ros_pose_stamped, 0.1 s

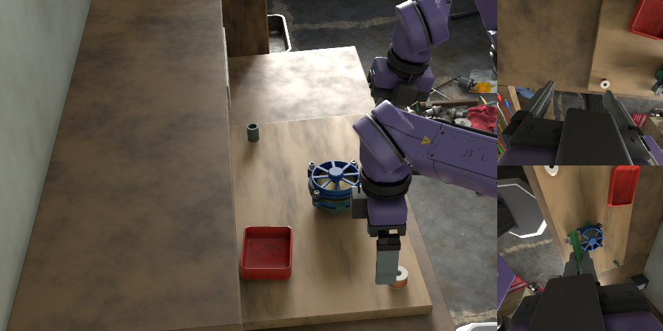R 372 -15 239, 22 -10 -97, 97 7 21, 11. L 410 261 206, 0 0 -100, 0 -100 0, 94. Base. Camera 538 1027 982, 6 -78 -62, -100 -2 -7
right_pose: {position: {x: 0.3715, y: -0.0146, z: 0.2388}, orientation: {x: 0.681, y: 0.722, z: 0.038, w: 0.117}}
right_gripper: {position: 0.0111}
left_pose: {position: {x: 0.4100, y: 0.2606, z: 0.2058}, orientation: {x: -1.000, y: 0.002, z: 0.000, w: 0.002}}
left_gripper: {position: 0.0940}
base: {forward: 0.0000, left: 0.0000, turn_left: 0.000}

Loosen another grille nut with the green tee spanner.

right_pose: {position: {x: 0.3709, y: -0.0133, z: 0.2327}, orientation: {x: 0.681, y: 0.722, z: 0.038, w: 0.117}}
right_gripper: {position: 0.0002}
left_pose: {position: {x: 0.4100, y: 0.2608, z: 0.2057}, orientation: {x: -1.000, y: 0.002, z: 0.000, w: 0.002}}
base: {forward: -0.0002, left: 0.0000, turn_left: 0.000}
